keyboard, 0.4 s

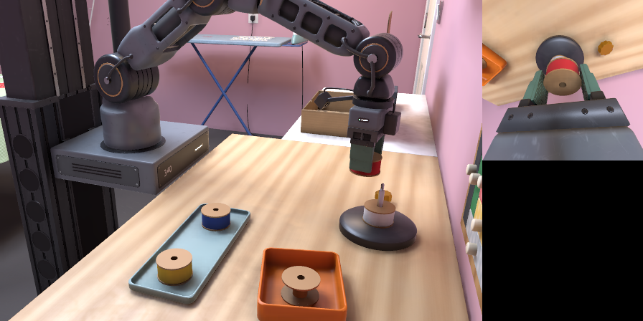R 232 292 747, 0 100 0, 52 0 86, 55. Base. Camera 426, 0 37 93, 100 0 0

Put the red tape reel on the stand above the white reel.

> d22 f4 s27 x3
